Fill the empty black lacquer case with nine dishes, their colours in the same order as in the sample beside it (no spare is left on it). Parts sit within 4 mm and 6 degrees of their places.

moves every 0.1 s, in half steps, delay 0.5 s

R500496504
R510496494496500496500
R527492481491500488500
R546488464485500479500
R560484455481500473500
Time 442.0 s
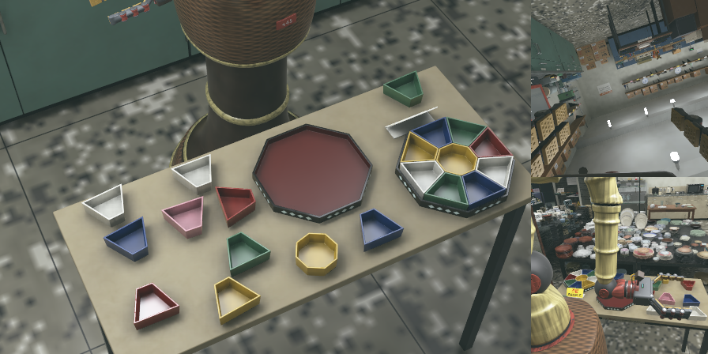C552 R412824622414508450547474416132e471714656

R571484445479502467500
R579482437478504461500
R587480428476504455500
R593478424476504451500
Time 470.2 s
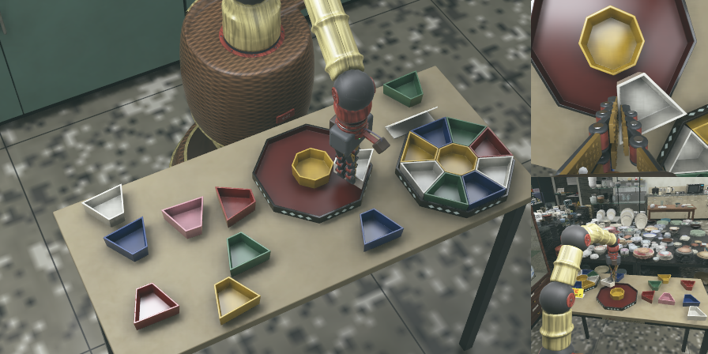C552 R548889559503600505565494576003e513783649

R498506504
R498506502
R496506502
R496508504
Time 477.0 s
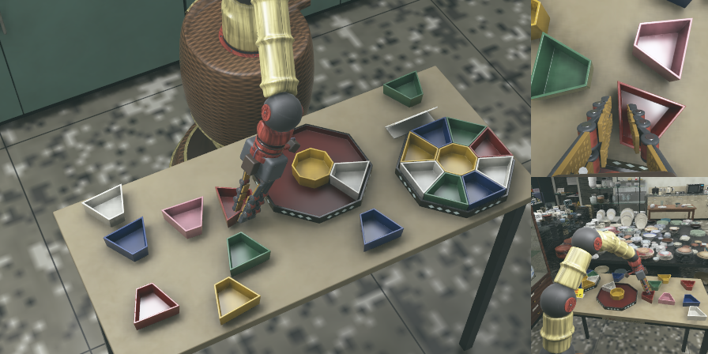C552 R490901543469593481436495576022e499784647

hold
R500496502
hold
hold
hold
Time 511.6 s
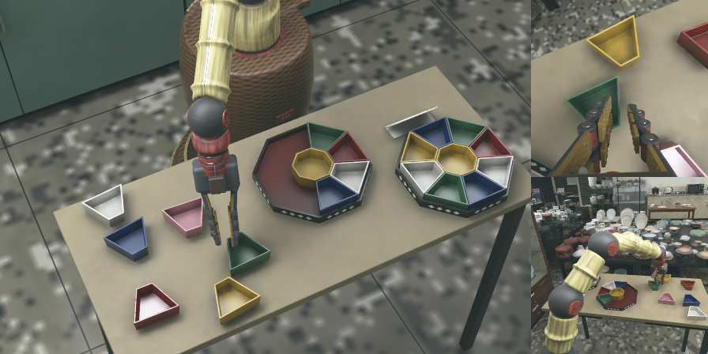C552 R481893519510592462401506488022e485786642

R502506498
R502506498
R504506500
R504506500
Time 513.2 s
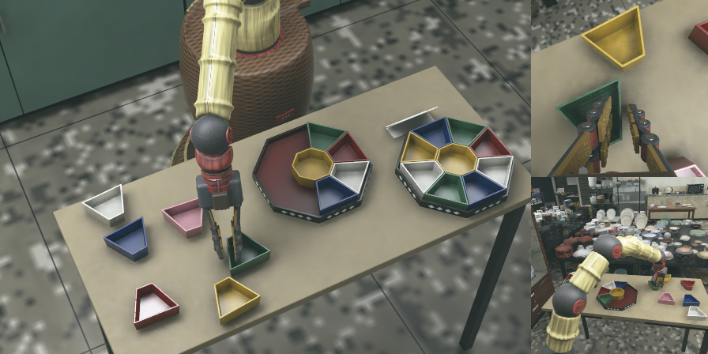C552 R482902516510592463401506488022e485791636

hold
hold
hold
hold
hold
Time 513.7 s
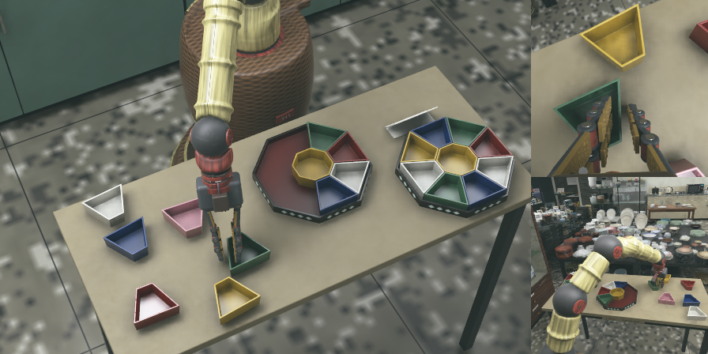C552 R482902516510592463401506488022e485792636

hold
hold
hold
hold
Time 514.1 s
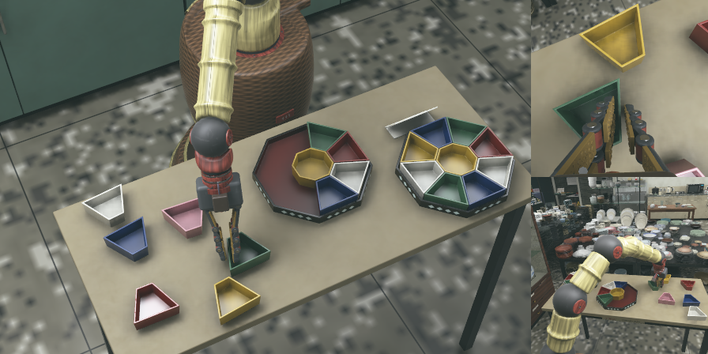C552 R482902516510592463401506488009e485792636

hold
hold
hold
R502474504
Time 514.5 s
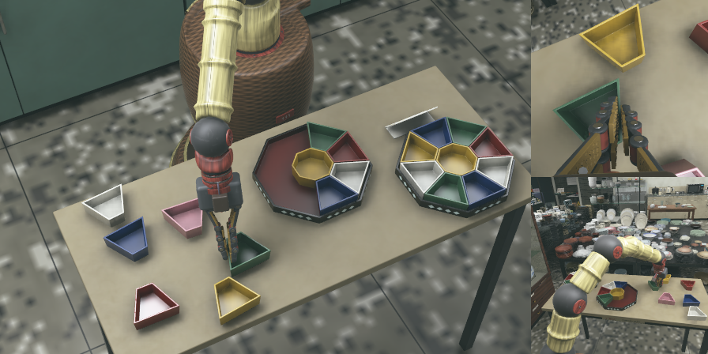C552 R482902516510592463401506488003e485792636

R502452504
R504434506
R509434514500504500500
R528440535500516500500
R547452560500532500500
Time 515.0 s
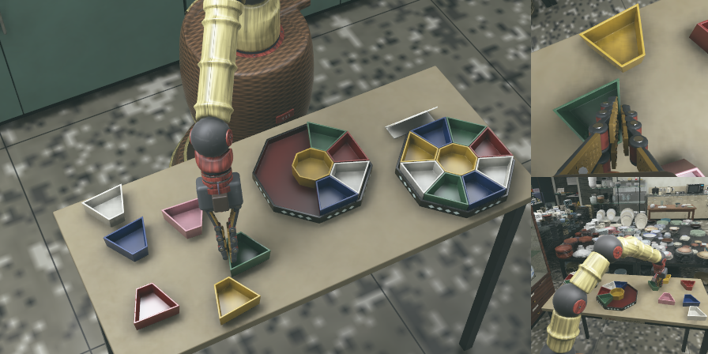C552 R482902516510592463401506488003e485791636

R563468579500546502500
R568478587500554502500
R572490589502556500500
R572496589502558498500
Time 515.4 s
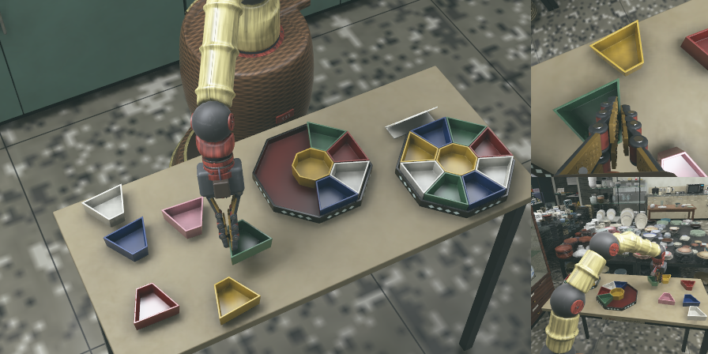C552 R483891517509592463401505490003e486788640

R570502589502560500500
R570504587500556500500
R561512577500544500500
R547514560502530498500
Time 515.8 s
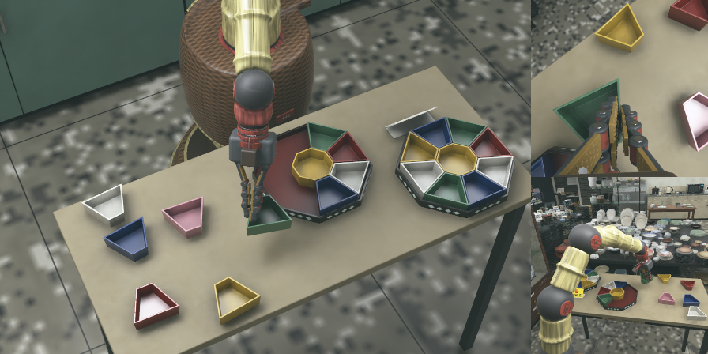C552 R496885533495592461403504523003e494778654

R528518539502516498500
R513512517
R504506506
R500500502
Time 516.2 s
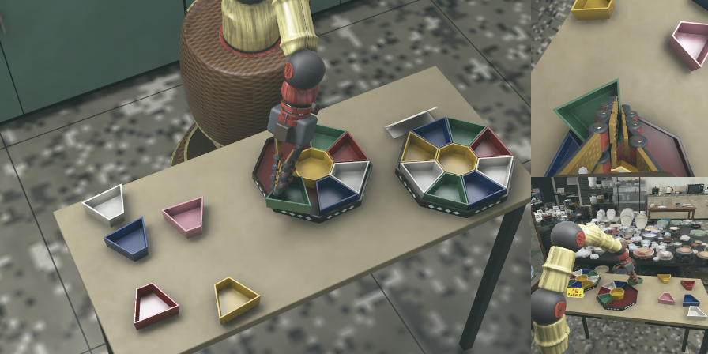C552 R512886552478592466421504561003e503774666

hold
hold
hold
hold
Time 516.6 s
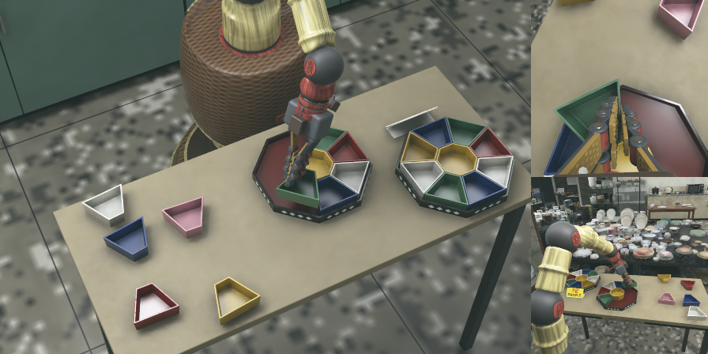C552 R516889557476592468425504566003e505775667

R498496502
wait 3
R498498502
R498502502
R496508504500500498500
R498508504498498498500
R500508504498498498500
R500506506
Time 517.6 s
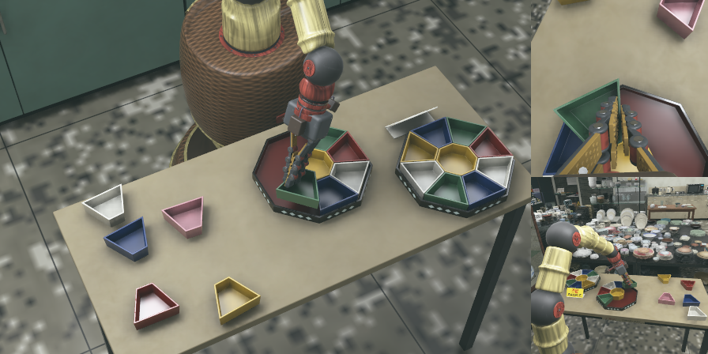C552 R516890557477592469425504566003e505775667

R502508506
R502508504
R502508504
R502506504
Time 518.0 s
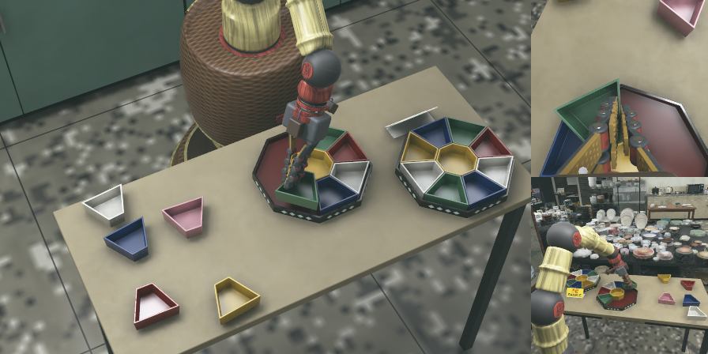C552 R516892557478592468425505565003e504775667

R502506504
R500508504
R500510504
R500508502
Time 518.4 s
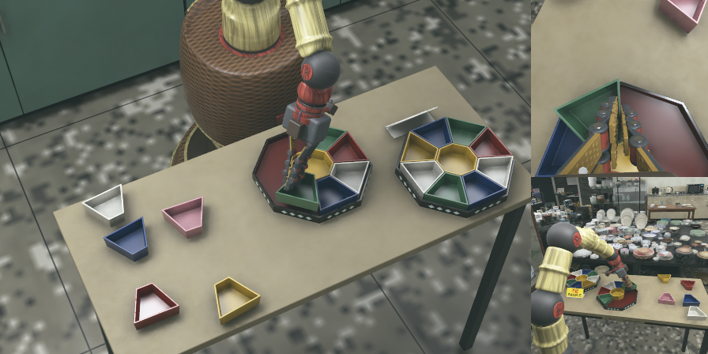C552 R516894558478592468425505565003e505775666

R500506502
R500506502
R500508502
R500508502
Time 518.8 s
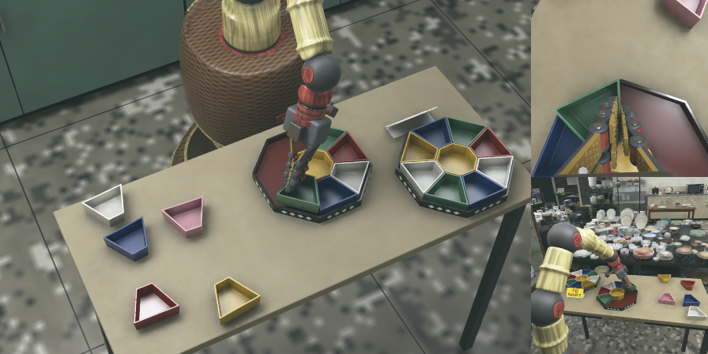C552 R516896558478592468425505565003e505776665

R500506502500500500516
hold
hold
hold
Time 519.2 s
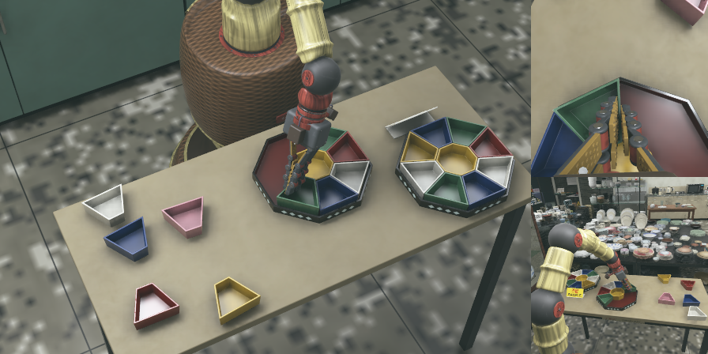C552 R516899558478592468425505565003e505777665

hold
hold
hold
hold
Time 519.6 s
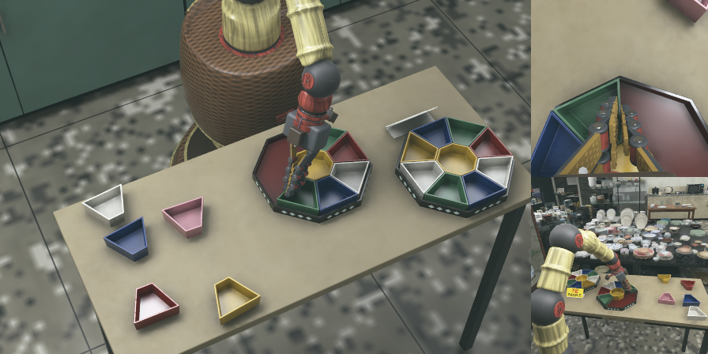C552 R517901558478592468425505566003e506777664

hold
hold
R506470510
R509444518
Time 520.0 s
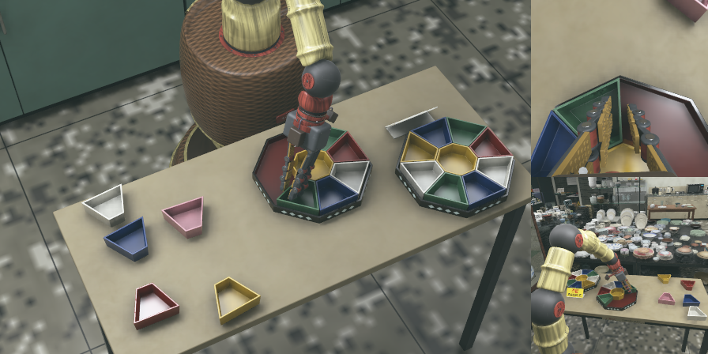C552 R517901558478592468425505565022e506777664

R501430520
R481440515500502500500
R444452497500504500500
R409464482500506500500
R383478469500510500500
R373488464500512500500
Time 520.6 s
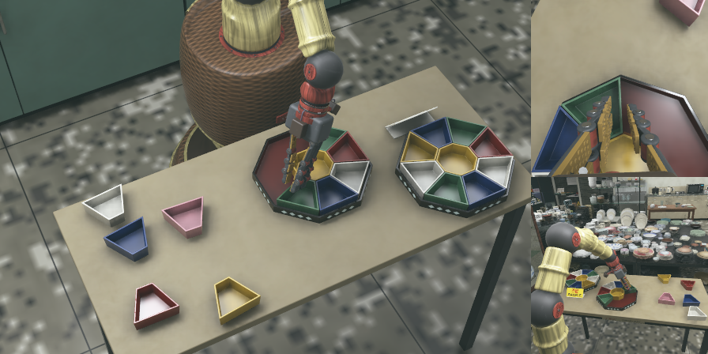C552 R518892561478592468424505565022e504774669

R371494464500512500500
R374496462500512502500
R373496464500512502500
R374496462498512502500
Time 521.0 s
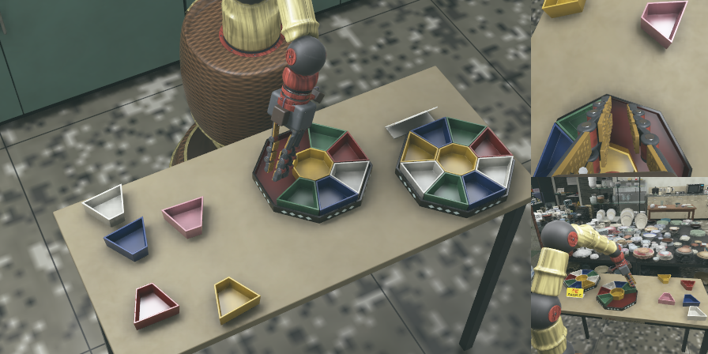C552 R505885559477592468427505568022e501772672

R374496462498512502500
R376498462498512502500
R376500462498510502500
R376506462498510502500
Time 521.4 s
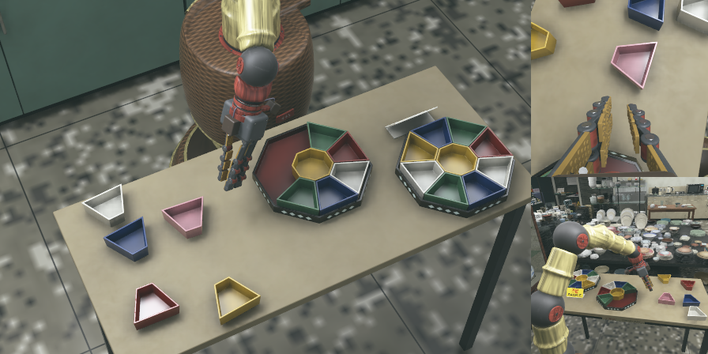C552 R479884551475592471432505574022e494773667

R384516463498510502500
R398528463498508502500
R429532473
R463526484
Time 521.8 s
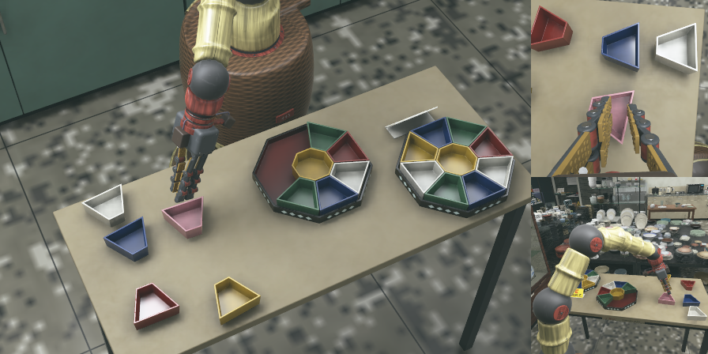C552 R453885544474592473439506579022e486777659

R488512495
hold
R502496500500500502500
hold
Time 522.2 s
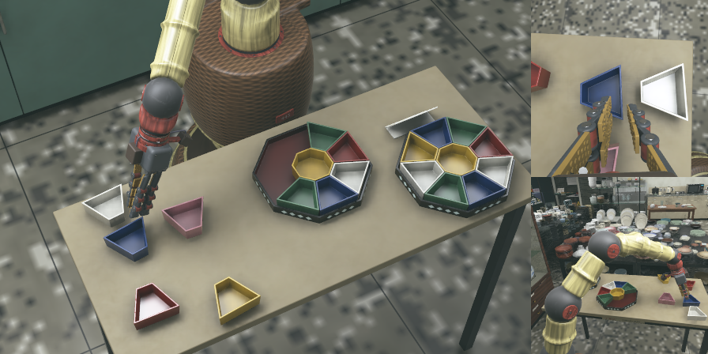C552 R430889536472592474444506582022e476783649

hold
R500498502
R498500502
R498504500
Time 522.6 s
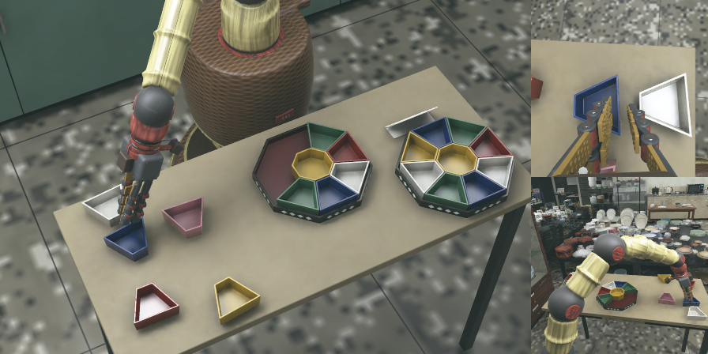C552 R427892535471592474444506582022e474786646

R498508500
R498508500
R498506500
R498506498
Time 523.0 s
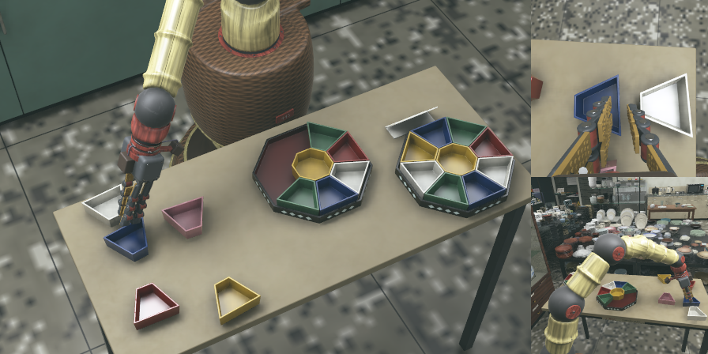C552 R427893534471592474444505582022e474786645

R498508498
R498508500
R498506500
R498506500
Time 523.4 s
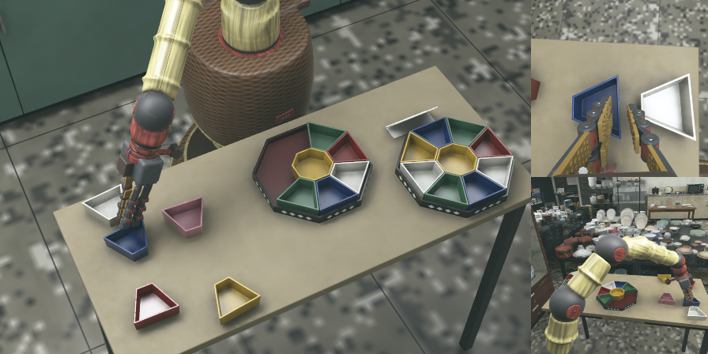C552 R426895534471592474444505582022e473787644

R498506500
R498508500
R498506498
R498506498
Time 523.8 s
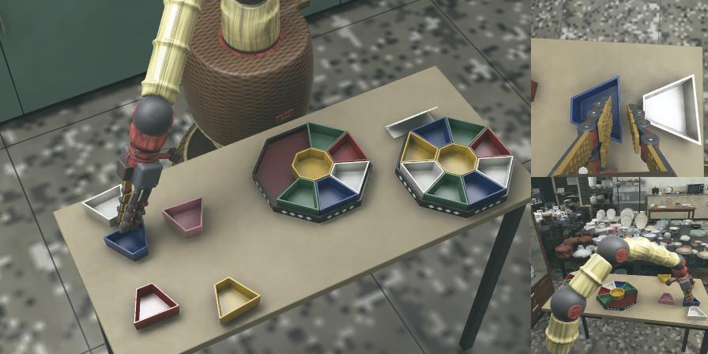C552 R426897533471592474444505582022e473788643

R498506500
R498506500
hold
hold
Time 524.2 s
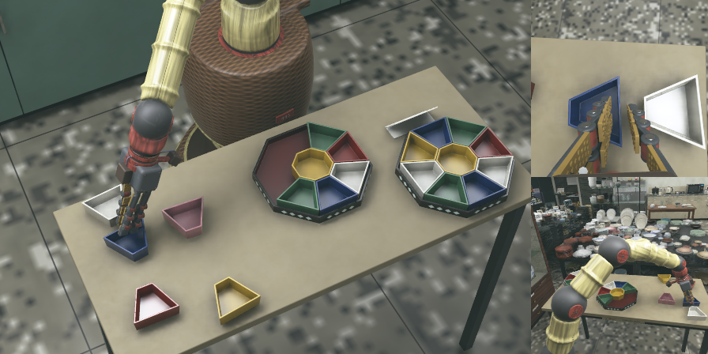C552 R425899533471592474444505582022e473789642

R500496502500500502478
hold
hold
hold
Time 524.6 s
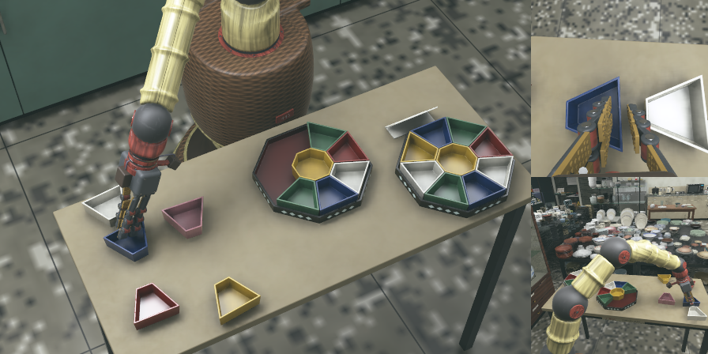C552 R425901532471592474444505582022e472790641

hold
hold
hold
hold
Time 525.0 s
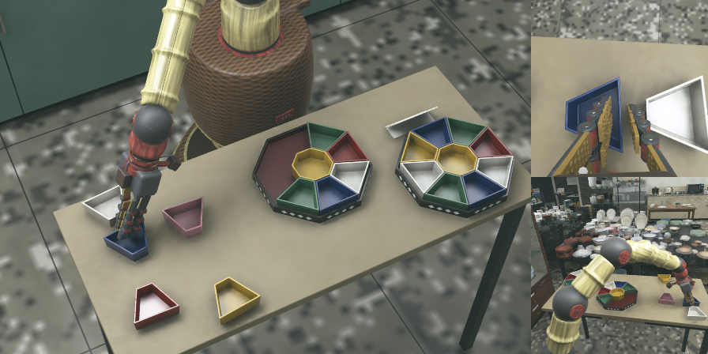C552 R425901532470592474444505582021e472791640

hold
hold
hold
hold
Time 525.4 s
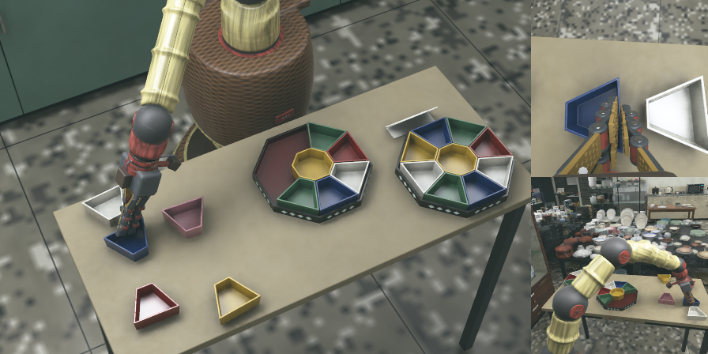C552 R425901532470592474444505582003e472791640

hold
hold
R502494504
hold
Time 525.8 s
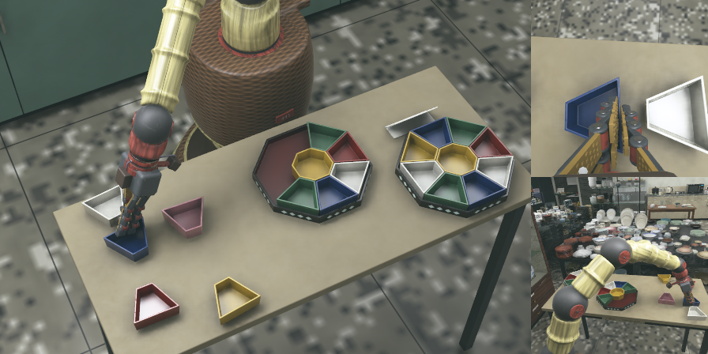C552 R425901532470592474444505582003e472791640

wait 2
R500472502
R502448504
R508430508
R519434519
R544442536
R570452557500502498500
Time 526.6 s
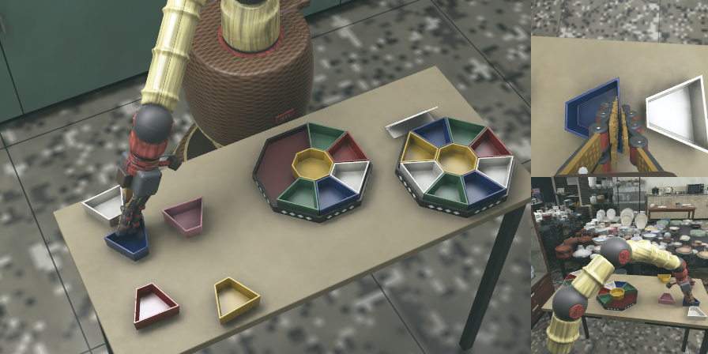C552 R425901532470592474444505582003e472790641

R589468574500504500500
R597482578500506500500
R603494581502506498500
R603498581502506498500e538468556
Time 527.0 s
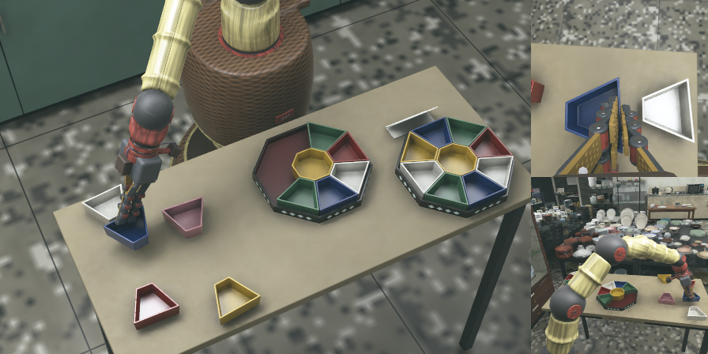C552 R426890533470592474443505582003e474786645

R600498583502506498500
R600498583
R602500583502506498500
R602498583502506498500
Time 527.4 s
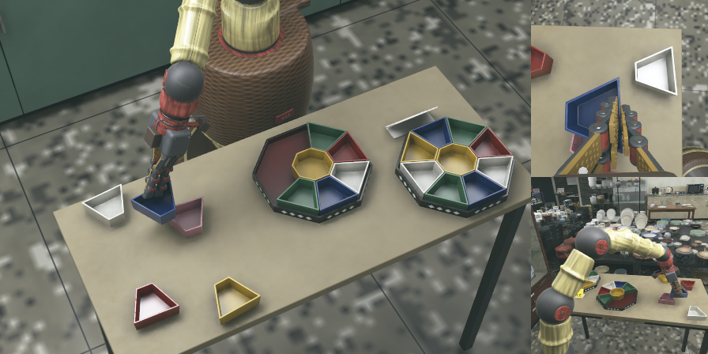C552 R443884546469591474445505584003e483777659

R602498583502506498500
R600500583502506498500
R600498583502506498500
R602500583502506498500
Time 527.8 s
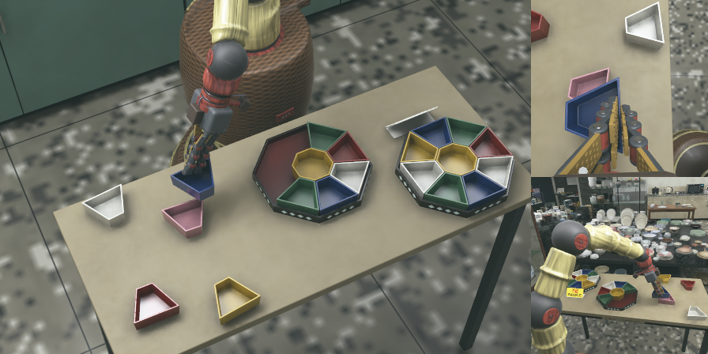C552 R464883562468592476448505585003e490771672

R602502583502506498500
R599506578
R587510568502502498500
R570514555502502498500
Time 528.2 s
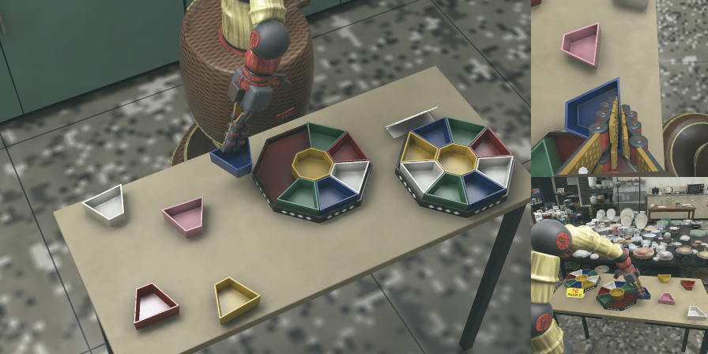C552 R485883578467592477452505588003e495768685

R542516536
R519514517
R504508504
hold
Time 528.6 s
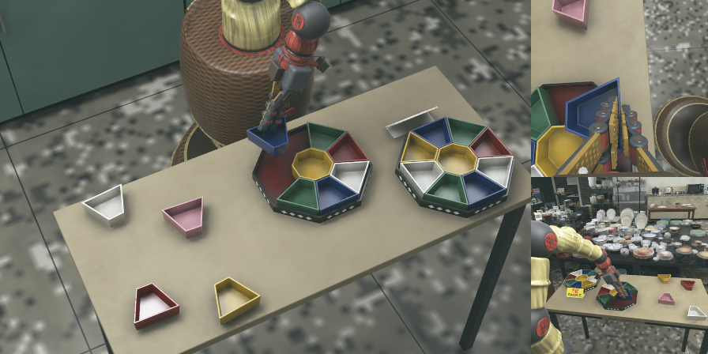C552 R508884596466591478455504589003e497767695

hold
hold
hold
hold
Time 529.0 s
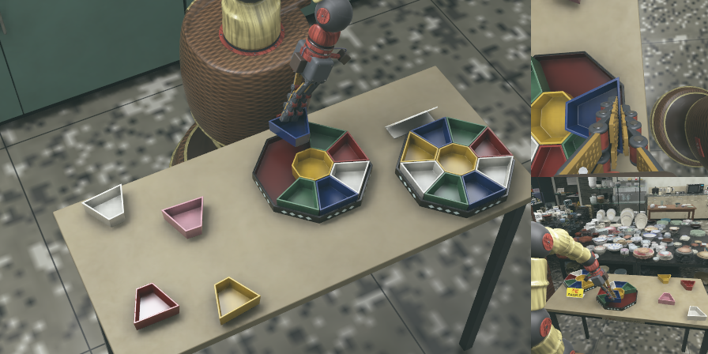C552 R516887602466592479456504590003e498768695

R498498502
R496498500
hold
R498498500
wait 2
R498498502
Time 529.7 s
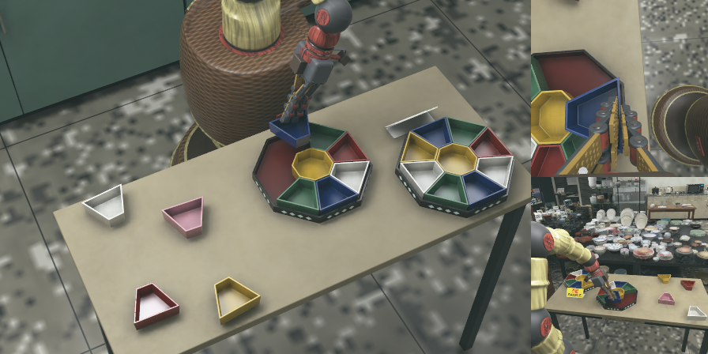C552 R516888602466592480456504590003e498768695

R498502502
R496506504
R496508504
R498508502
R500508500
R500508500
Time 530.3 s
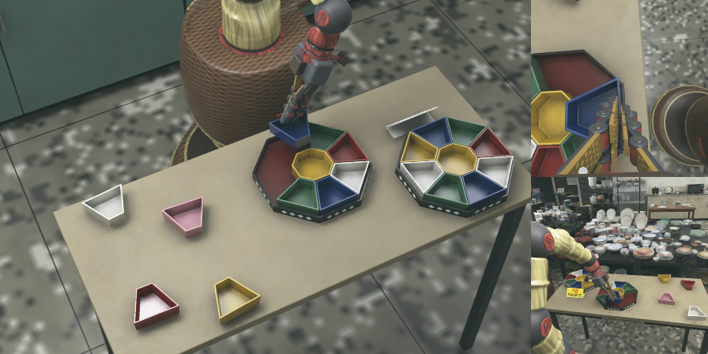C552 R516888602466592480456504590003e499768695

R500508500
R500506500
R502506498
R502508498
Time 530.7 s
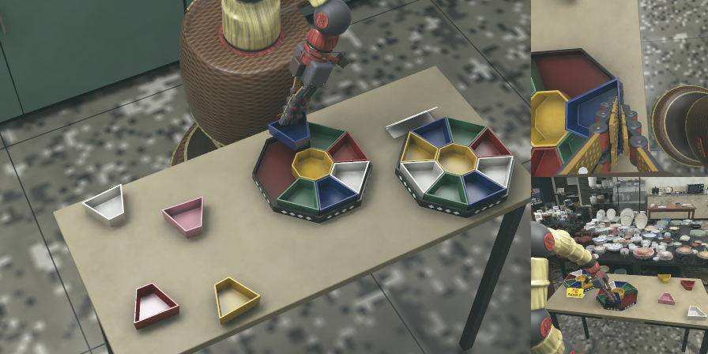C552 R516891602466592480456504590003e499768694

R500508500
R500508500
R500506500
R500508500
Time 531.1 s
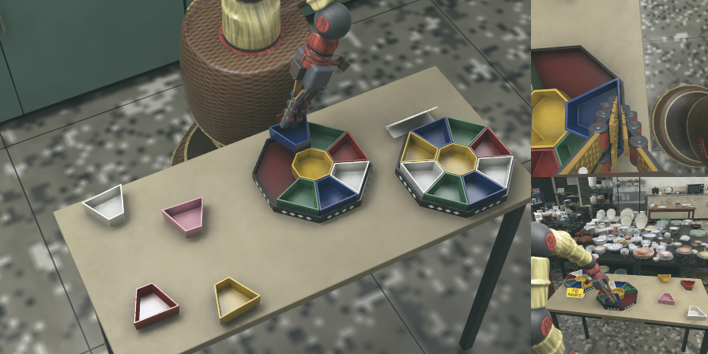C552 R516893602466592480456504590003e500769693

R498508502
R498508502
R498508502
R498508500
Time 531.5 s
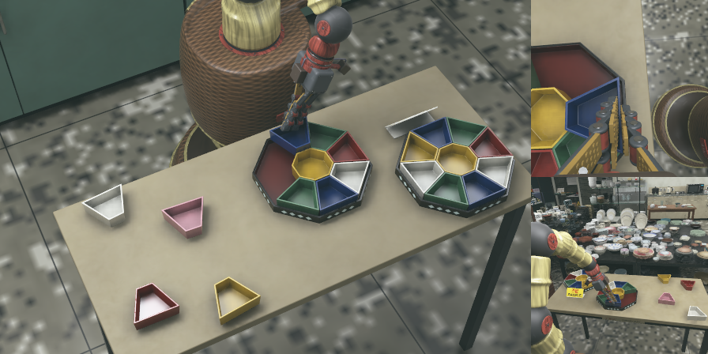C552 R516895602466592480456504590003e500769691

R498508500
R500506500500502498516
hold
R498496500500498500500
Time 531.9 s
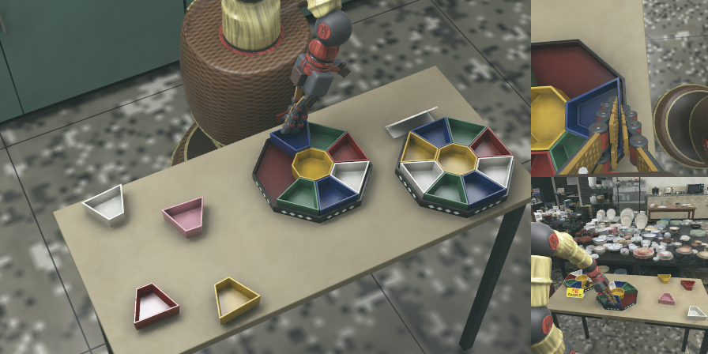C552 R516898602466592480456504590003e501770690

hold
hold
hold
R498498502
